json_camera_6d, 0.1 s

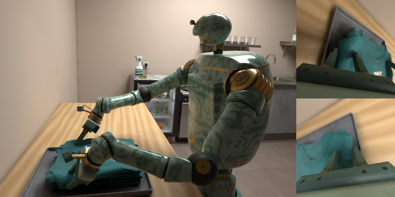R -328 204 1026, -56 82 -13, -20 3 98, 44. L -266 278 759, -65 63 42, -14 -65 75, 45. Base. Camera 523, 5 -97 -24
{"right": {"position": [-0.328, 0.204, 1.026], "rotation": [-0.807, -0.571, -0.148, -0.199, 0.026, 0.980], "gripper": 0.044}, "left": {"position": [-0.266, 0.278, 0.759], "rotation": [-0.743, -0.429, -0.513, -0.143, -0.648, 0.748], "gripper": 0.045}, "base": [0.000, 0.000, 0.000]}

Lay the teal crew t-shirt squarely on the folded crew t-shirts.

{"right": {"position": [-0.328, 0.203, 1.022], "rotation": [-0.803, -0.573, -0.163, -0.199, 0.001, 0.980], "gripper": 0.040}, "left": {"position": [-0.267, 0.274, 0.762], "rotation": [-0.752, -0.447, -0.485, -0.154, -0.596, 0.788], "gripper": 0.041}, "base": [0.000, 0.000, 0.000]}
